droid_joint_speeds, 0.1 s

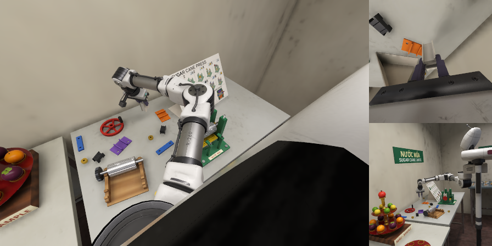R joints 53 96 -98 82 75 -80 -98, 868 -197 136, 23 -30 -93, 78 63 -1, 27. Torso joints 670. Base. Head -34 49. Camera 235 -44 659, 55 -37 -75, -56 -83 0

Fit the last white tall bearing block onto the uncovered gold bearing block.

[0.36, 0.18, 0.11, 0.19, 0.24, -0.64, 1.25, 1.00, 0.004, 0.000, 0.000, 0.00, 0.00, 0.00]
